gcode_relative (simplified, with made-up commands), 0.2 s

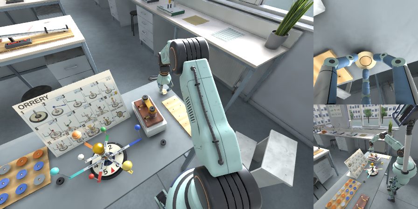R 563 -236 874, 0 -1 -100, 57 -82 1, 42, tips 0 -29 146, 25 14 145, -26 15 145. Base. Camera 34 168 1541, 52 -35 -78, -55 -84 0

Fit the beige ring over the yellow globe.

G91 G1 X0.2 Y0.0 Z2.2 A0.0 B0.0 C0.0 S25.1
M100 (thumb) 0.0 1.6 -0.5
M100 (index) -1.1 -0.9 0.0
M100 (middle) 1.2 -0.7 0.5
